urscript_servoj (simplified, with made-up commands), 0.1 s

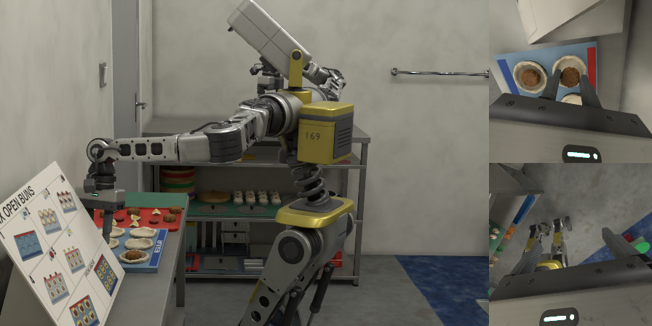R joints 114 74 -77 130 -60 113 -117, 275 -279 1135, 0 0 -100, -1 -100 0, 110. L joints 99 111 -104 92 77 -83 85, 220 654 924, -4 17 -98, 98 22 0, 35. Torso joints 426. Camera -813 1714 1429, 50 -84 -21, -86 -52 3
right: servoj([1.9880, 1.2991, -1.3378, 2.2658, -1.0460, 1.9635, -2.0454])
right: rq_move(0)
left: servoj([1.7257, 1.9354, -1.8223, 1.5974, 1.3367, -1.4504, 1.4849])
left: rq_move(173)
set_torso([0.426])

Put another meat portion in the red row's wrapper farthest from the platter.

left: servoj([1.7169, 1.9292, -1.8544, 1.5894, 1.3397, -1.4106, 1.4915])
left: rq_move(183)
